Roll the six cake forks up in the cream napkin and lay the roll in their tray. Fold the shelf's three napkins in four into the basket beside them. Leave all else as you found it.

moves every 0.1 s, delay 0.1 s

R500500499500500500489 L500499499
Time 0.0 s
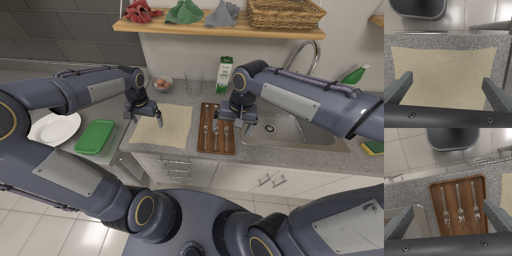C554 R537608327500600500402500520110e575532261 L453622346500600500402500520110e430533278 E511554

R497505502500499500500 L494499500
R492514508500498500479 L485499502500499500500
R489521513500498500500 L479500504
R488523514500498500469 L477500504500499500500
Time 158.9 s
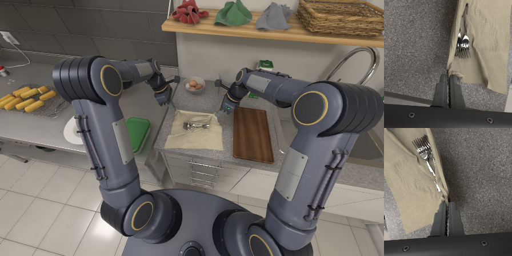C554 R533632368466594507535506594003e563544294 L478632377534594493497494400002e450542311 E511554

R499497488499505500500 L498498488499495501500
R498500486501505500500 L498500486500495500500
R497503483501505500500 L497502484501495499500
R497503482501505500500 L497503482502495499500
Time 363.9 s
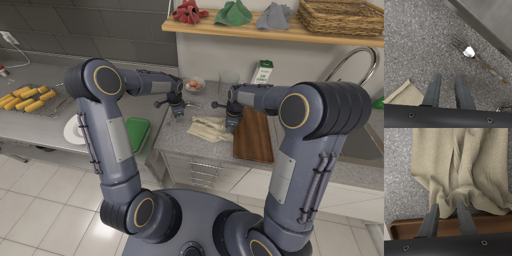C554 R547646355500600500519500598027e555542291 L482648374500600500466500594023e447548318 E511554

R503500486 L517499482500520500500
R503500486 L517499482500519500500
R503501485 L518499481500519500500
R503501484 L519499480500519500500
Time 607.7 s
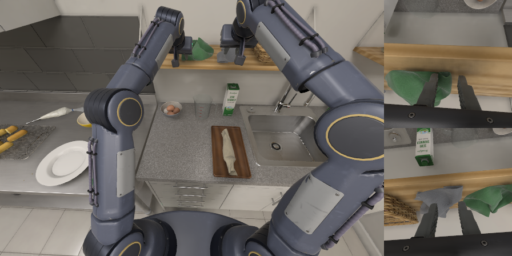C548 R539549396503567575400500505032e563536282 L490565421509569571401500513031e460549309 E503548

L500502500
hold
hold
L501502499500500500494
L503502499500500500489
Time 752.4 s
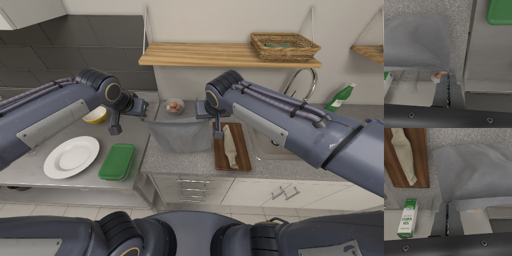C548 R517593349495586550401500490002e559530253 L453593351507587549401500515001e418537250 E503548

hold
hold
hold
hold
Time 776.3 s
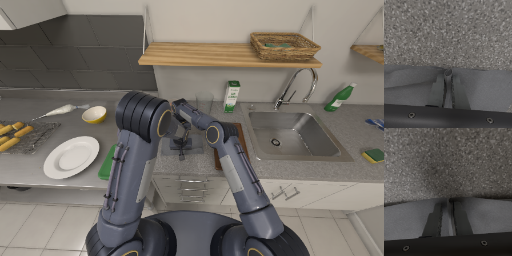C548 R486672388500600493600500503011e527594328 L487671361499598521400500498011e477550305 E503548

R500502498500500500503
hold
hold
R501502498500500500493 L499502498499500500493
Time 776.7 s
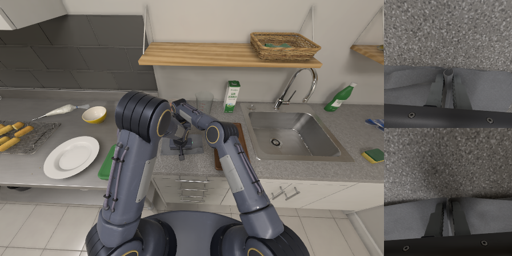C548 R486672388500600493600500503013e527593328 L487671361500598521400500498013e476550305 E503548

R501502498500500500493 L499502498499500500493
R501502499500500500493 L499502499500499500493
hold
R500502498500500500504 L500502498500500500504
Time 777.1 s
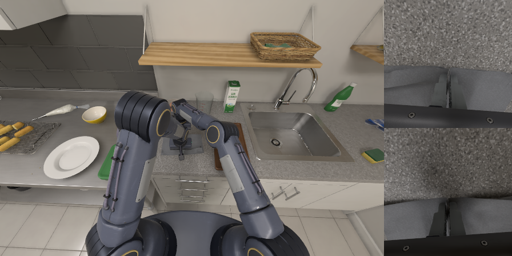C548 R486672388500600493600500503005e528593328 L487671361500598521400500497004e476550305 E503548

hold
R500502499500500500495 L500502499500500500495
hold
hold
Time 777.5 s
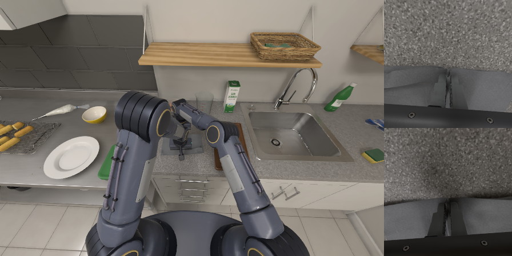C548 R486672388500600494600500503007e528593328 L487671361500598521400501497006e476550305 E503548

hold
hold
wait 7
R500497498 L500498498
R500493498 L500494498
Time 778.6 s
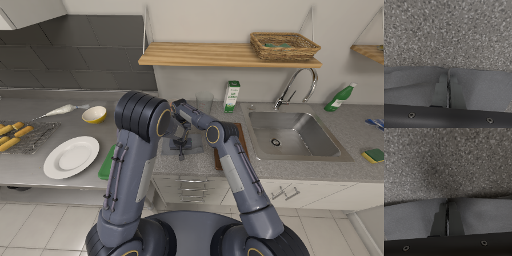C548 R486672388500600494600500503003e527593328 L487671361500598521400501497003e476550305 E503548

R500487499 L500489499
R501484499 L500485499
R501483499500500500500 L501484499
R500483499 L501483498
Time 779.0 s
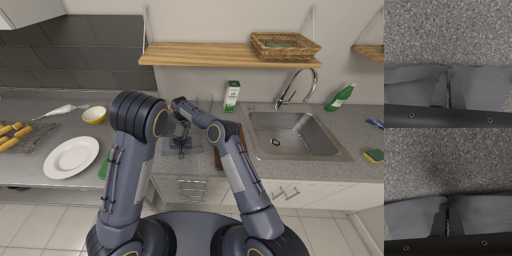C548 R486667388500600493600500503003e528591327 L487667361500598521400501497003e475547302 E503548

R500482499 L500482498
R500480499 L499481498
R501477499 L500478498
R501476498500501500500 L500477498499501501500
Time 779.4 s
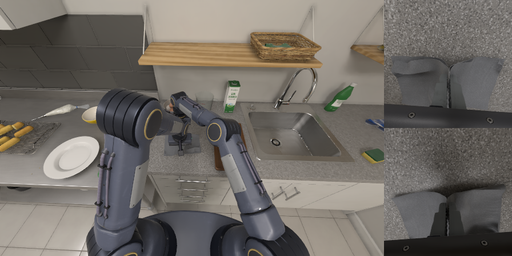C548 R486660387500600493600500503003e528588326 L487660360500598521400501497003e473544297 E503548

R501473498 L500474497
R501472497 L500472497500501500500
R501471497 L500471496
R501470496500502500500 L500471495500501500500
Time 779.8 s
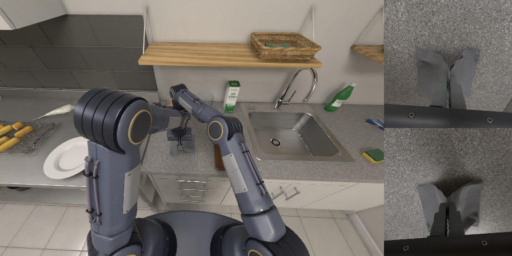C548 R486649387500600493600500502003e528584325 L487649360500598521400500498003e469539291 E503548

R502470495500505500500 L500471495500505501500
R504472494500508500500 L499472494500508501500
R507472492500510501500 L499472492500510501500
R509472490500511501500 L499472491500511501500
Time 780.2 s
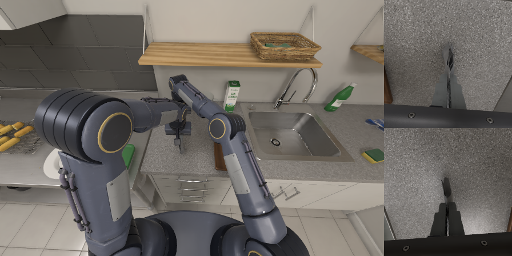C548 R486637386499600493600500496003e528578323 L486637358501598521400500504003e463535285 E503548

R512472489501511501500 L499472490500510501500
R512474489500510501500 L499474490500509501500
R508483492500506500500 L500483493500506501500
hold
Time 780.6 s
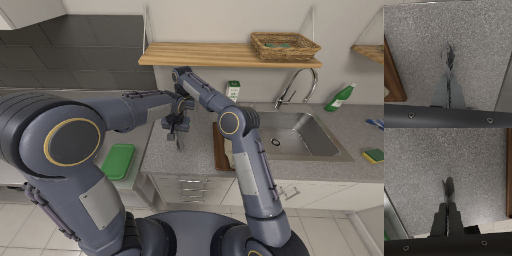C548 R490626382497600494598502481003e535568319 L486626355503598522402498519003e456533278 E503548

hold
L500500499
R501499499
hold
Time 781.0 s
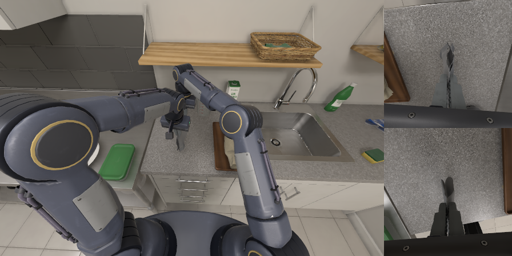C548 R491624381497600494598501479003e535567318 L486624355503598521402498521003e455532278 E503548

hold
hold
hold
hold
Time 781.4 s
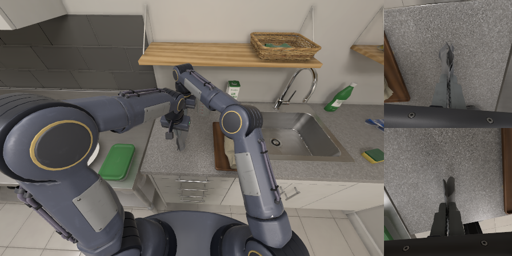C548 R491624381497600494598501479003e535567318 L486624355503598521402498521003e455532278 E503548

hold
hold
hold
hold
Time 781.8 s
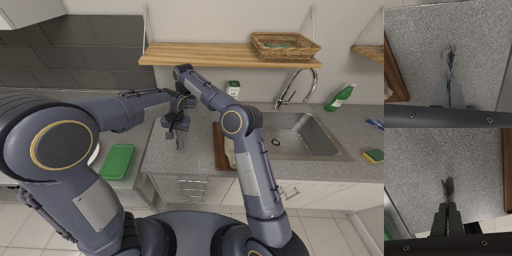C548 R491624381497600494598501479003e535567319 L486624355503598521402498521003e455532278 E503548

hold
hold
hold
hold
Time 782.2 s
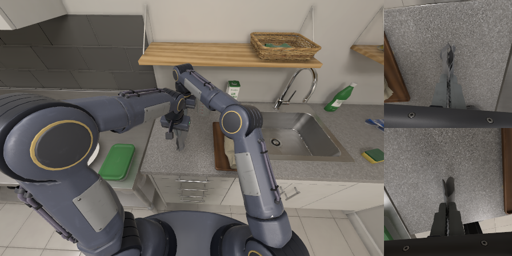C548 R491624381497600494598501479003e535567318 L486624355503598521402498521003e455532278 E503548

R505492495500506502500 L499492497500507501500
R510486492500513503500 L498485495500513502500
R512482490500515503500 L498482495501514502500
R512482490500515502500 L499482496501515502500
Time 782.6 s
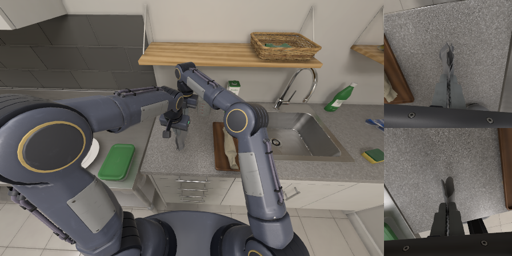C548 R493621380494600494596504471003e539564317 L485621354503598521405497530003e452532276 E503548

R512482491500515502500 L499482497501515502500
R511481491500515503500 L499482497501515502500
R512480491500515503500 L500481497501515502500
R512480491500514503500 L500480498501515503500
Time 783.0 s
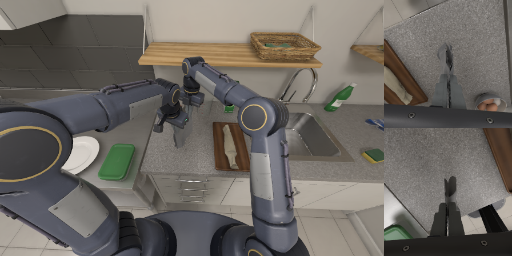C548 R498614376489599496587507450003e545556312 L485614353505597522413494550003e447532274 E503548

R512481492501514504500 L500481500503514504500
R512480492504514505500 L501481501505514504500
R512480492505514505500 L502480501506514504500
R513479492505514505500 L502478502506514505500
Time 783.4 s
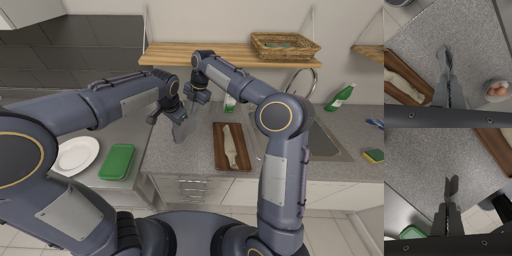C548 R503606373483599501574513434003e552549305 L485606353505597525426487566003e444531272 E503548

R513478493505514506500 L503478504506514505500
R513478493505514506500 L504478505506514504500
R512478493504513505500 L504478504505514504500
R511478493504513505500 L504478504505514505500
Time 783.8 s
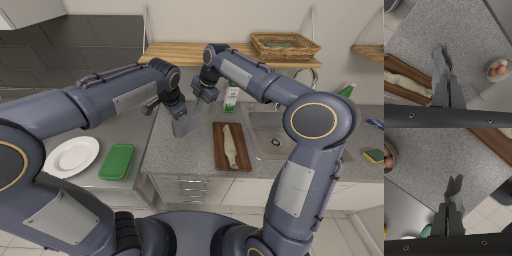C548 R508597371476596513557524421003e560542295 L486597355505595532443477579003e442531270 E503548

R510477494505513505500 L504478505506514505500
R510477495505513505500 L504478505506513504500
R509476497507512505500 L503476506508512503500
R507476498509510504500 L503476506510511503500
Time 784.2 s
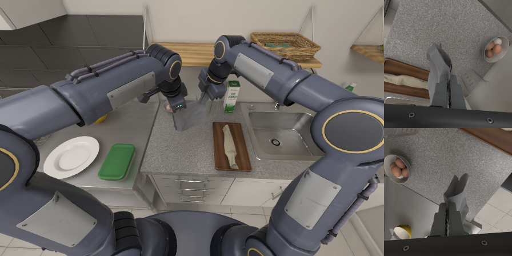C548 R512588368473593524539533414003e565538285 L488588358506592538462467586003e441531270 E503548

R507475498510509503500 L503475506511510503500
R507475497510509503500 L503475507510509502500
R507474498510509504500 L503474508510510502500
R507473499510509503500 L503474508511510502500
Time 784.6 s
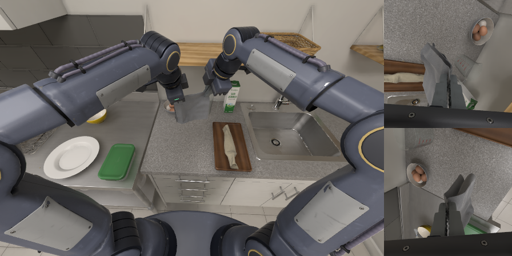C548 R515578368472587540524547415003e569535276 L489578361510586550476453585003e439531268 E503548

R507473499510509503500 L503473508511509502500
R506473499510509503500 L503473508510509502500
R505472499510510503500 L503472509510510503500
R504472500510509503500 L503472509511509502500
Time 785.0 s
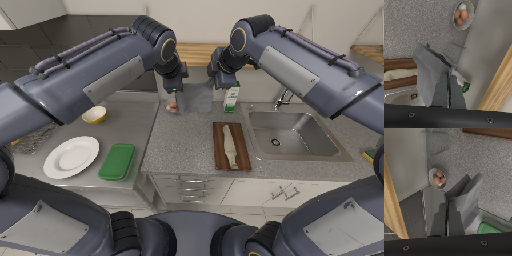C548 R518566368474579556511560421003e571533268 L491566365515578560490440580003e437531266 E503548

R504470502511506502500 L503470510512506501500
R504469503512504501500 L502469510512504500500
R504468505513503500500 L502469511512503500500
R504468508512503500500 L502468511512502500500e504499498
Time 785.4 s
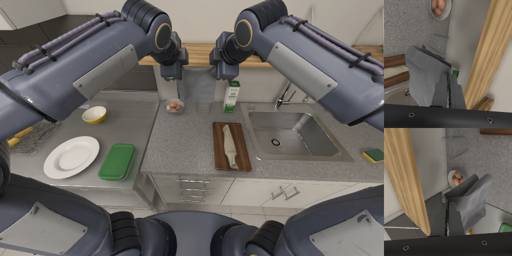C548 R519554369478568570501572430003e573533264 L493554369520568570499428570003e436532266 E503548

R504468510512502500500 L502468512512501500500
R504466511512502500500 L502466513513502500500
R503467511512503500500 L502466512513502500500
R503467512512503500500 L501467512512502500500
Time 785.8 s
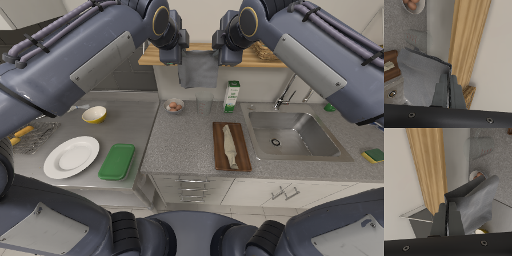C548 R521541373480555581499583444003e572533263 L494541375523555580501417556003e437531266 E503548

R502479508 L500479507507501500500
R501492502503500499500 L500492502
R501499499
hold
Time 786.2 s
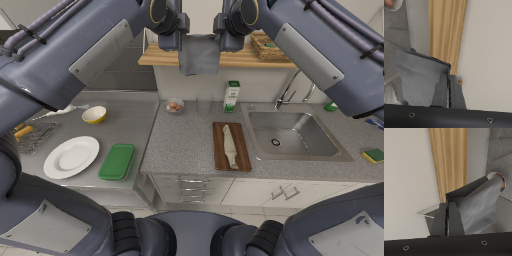C548 R521532377482546587498588453003e571532264 L495532378525546585503412547003e439531267 E503548

hold
hold
hold
hold
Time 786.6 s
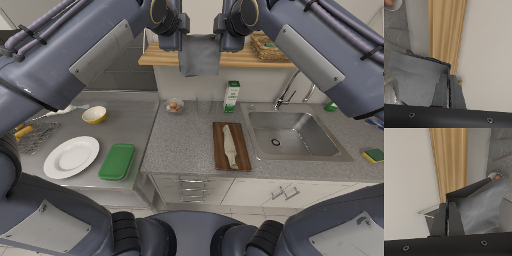C548 R521532377482546587498588453003e571533264 L495532378525546585503412547003e439531267 E503548

hold
hold
hold
hold
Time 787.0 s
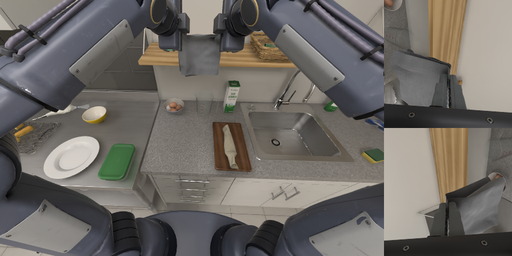C548 R521532377482546587498588453003e571533264 L495532378525546585503412547003e439531267 E503548

hold
hold
hold
hold
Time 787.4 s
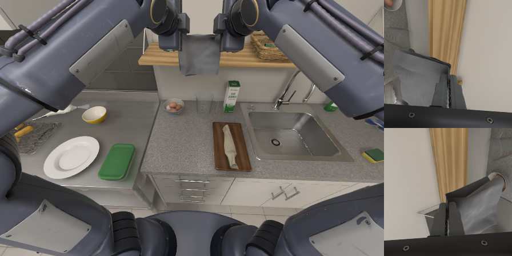C548 R521532377482546587498588453003e571533264 L495532378525546585503412547003e439531267 E503548

hold
hold
hold
hold
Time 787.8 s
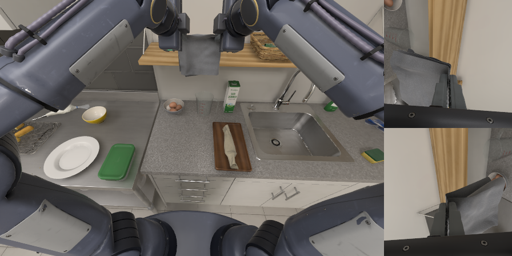C548 R521532377482546587498588453003e571533264 L495532378525546585503412547003e439531267 E503548

hold
B500498500
B501491500
B503478500
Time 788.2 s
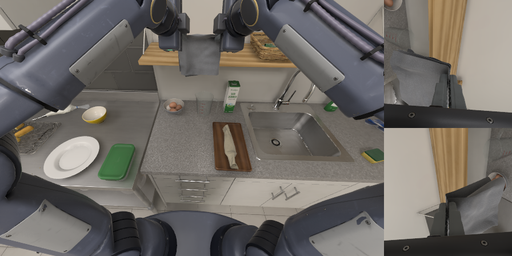C548 R522532377482546587498588453003e572533264 L495532378525546585503412547003e439531267 E503548

B505465501
B507454501
B508446501
B508440501
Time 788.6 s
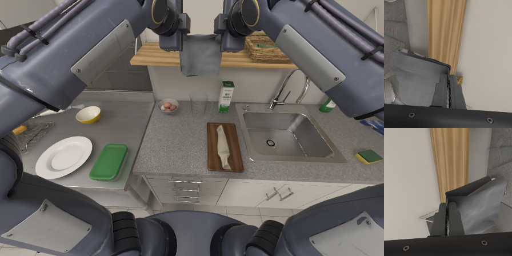C548 R522532377483546587498588453003e572533264 L495532378525546585502412547003e440531267 E503548

B509436501
B509436501
B509440501
B508444501
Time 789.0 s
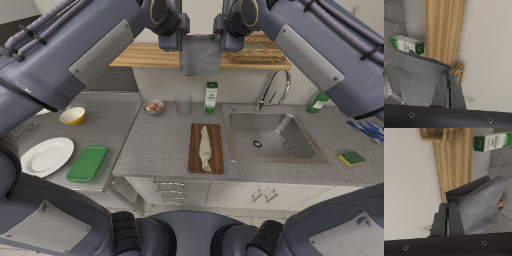C548 R521532377482546587498588453003e571533264 L495532378525546585503412547003e438531267 E503548

B507453501
B505464501
B503477500
B501488500
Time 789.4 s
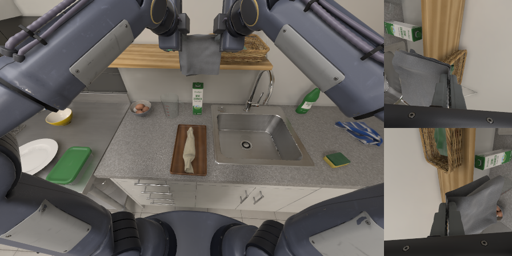C548 R521532377482546587498588453003e570533264 L495532378525546585503412547003e437531267 E503548

R497499498500501500500 B502491500
B507481500
B512466500
B515454500
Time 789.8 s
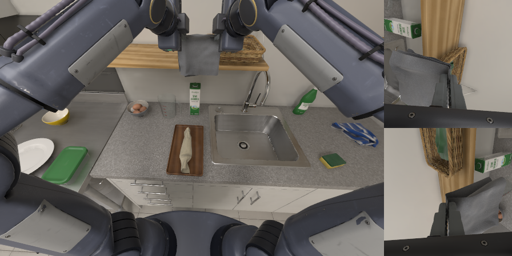C548 R521532377483546587498588453003e573532265 L495532378525546585502412547003e441531268 E503548

B517448500
B518447500
B516452500
B513461500
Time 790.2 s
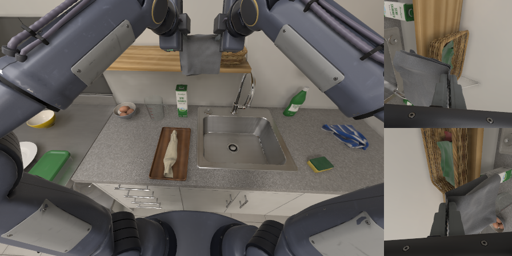C548 R521532377483546587498588453003e570532264 L495532378525546585503412547003e438531267 E503548

B508475500
hold
hold
hold
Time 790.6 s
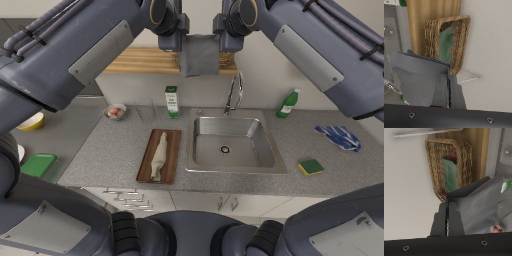C548 R521532377482546587498588453003e569532264 L494532378524546585503412547003e437531266 E503548

hold
hold
hold
hold
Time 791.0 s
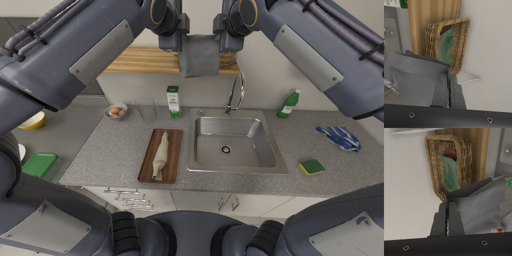C548 R521532377483546587498588453003e571532264 L495532378525546585502412547003e439531267 E503548

hold
L499499498
L500500499
hold
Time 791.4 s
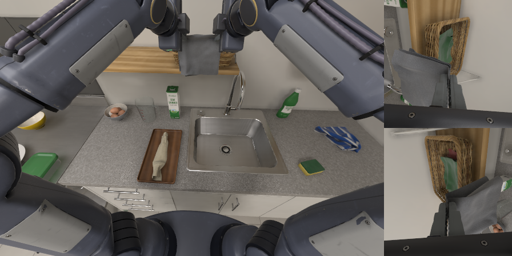C548 R521532377483546587498588453003e571532264 L495532378525546585502412547003e439531267 E503548

L500499499
hold
hold
hold
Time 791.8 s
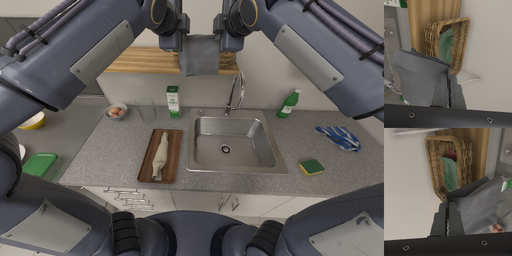C548 R521532377483546587498588453003e571532264 L495532378525546585502412547003e439531267 E503548

hold
hold
hold
hold
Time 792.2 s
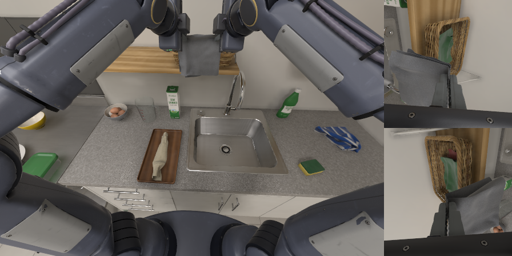C548 R521532377483546587498588453003e571532264 L495532378525546585502412547003e439531267 E503548

hold
hold
hold
R501484510501500500500 L500484510501500500500
